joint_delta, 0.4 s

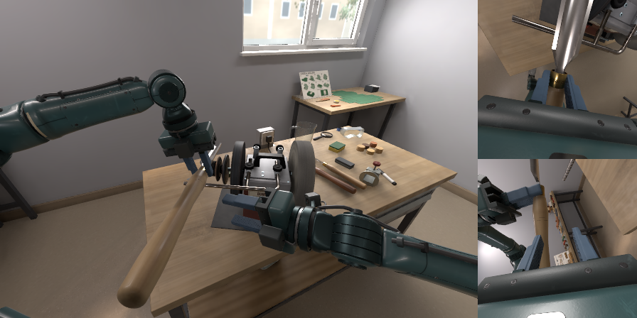R joints 69 33 -84 123 39 -23 117, 381 112 339, 24 94 -24, 6 -26 -96, 50. L joints 101 56 -89 105 100 -86 62, 472 223 348, 13 -18 -97, 21 -96 21, 26. Torso joints 490. Base. Head 16 32. Camera 116 25 639, 81 24 -54, 28 -96 0

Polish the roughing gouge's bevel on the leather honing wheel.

R432447543484493563571500 L502500501500502498500474 B500500500
